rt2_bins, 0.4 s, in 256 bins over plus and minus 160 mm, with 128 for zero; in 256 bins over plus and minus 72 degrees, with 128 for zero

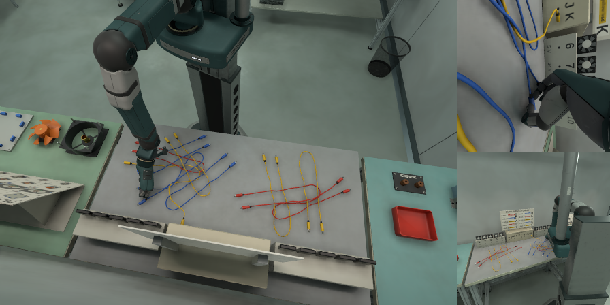R 607 62 1, 41 -40 -82, 70 71 0, 7, tips 18 28 106, 19 55 108, 6 43 74. Base. Camera 683 533 943, -38 -22 -90, -48 88 -1

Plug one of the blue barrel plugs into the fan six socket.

0 128 128 128 128 128 128 255 128 133 127 128 127 127 128 128 126 128 128 128
